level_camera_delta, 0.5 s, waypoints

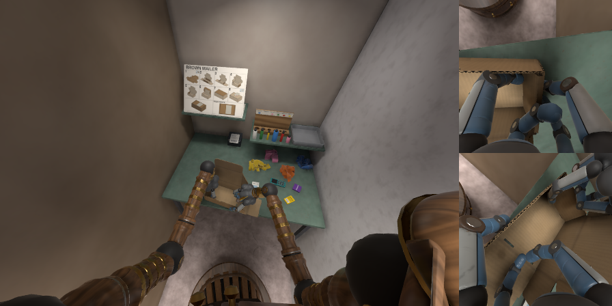R 37 928 464, -61 75 26, 29 -10 95, 138, tips 0 -81 178, -13 0 156, 0 77 179, -43 1 177. L -136 940 524, -7 99 10, -89 -2 -46, 0, tips 0 25 179, 46 0 178, 1 30 107, -25 0 179. Base. Head -8 47. Camera 973, 0 74 67, 100 0 0

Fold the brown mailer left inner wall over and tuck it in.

R499505500500499502482t500508501i500500500m511483499r483503503 L499493498497501493500t500500500i504501502m498495514r500500500 B500500500
